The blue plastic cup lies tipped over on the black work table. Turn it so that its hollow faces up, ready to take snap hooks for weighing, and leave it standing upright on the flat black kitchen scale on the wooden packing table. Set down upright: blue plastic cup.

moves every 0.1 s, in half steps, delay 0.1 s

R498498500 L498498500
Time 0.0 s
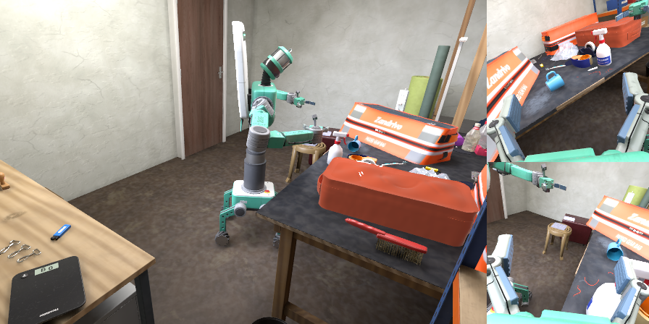C524 R606619654527508596596502473116e514609568 L625617791545507411411508456116e536607893

R516490504497496494500
R541476511492488485500
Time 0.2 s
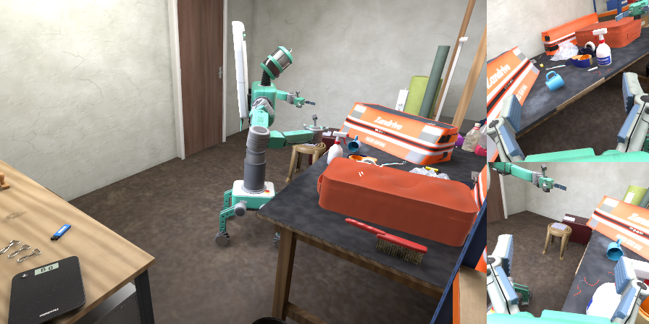C524 R607619654526508596597500474116e516608568 L625617791545507411411508456116e536607893

R560466517489482477500
R568466520487480472500 L500498502
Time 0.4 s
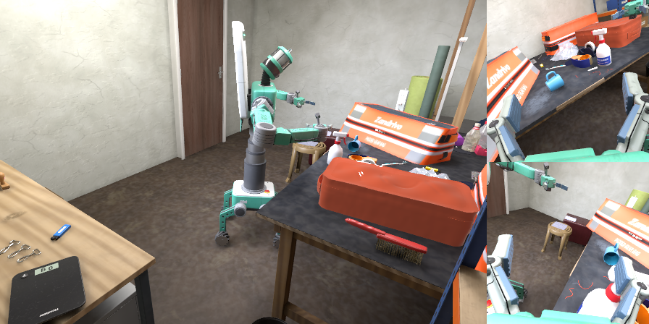C524 R612616655522510597598494479116e521604567 L625617791545507411411508456116e536607893

R568468522485480472500
R566470523485478470500
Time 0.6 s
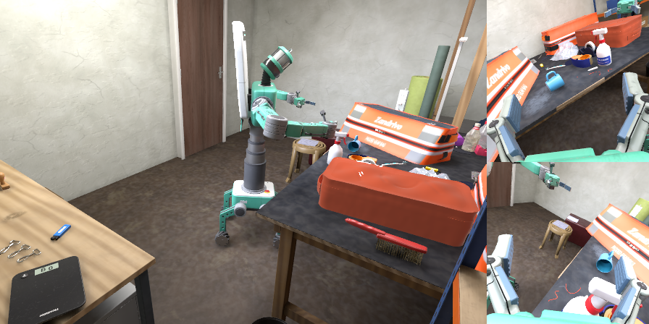C524 R620613657515513598598483487116e533594567 L625617791545507411411508456116e536607893

R564472523485478470500
R562476525485480470500
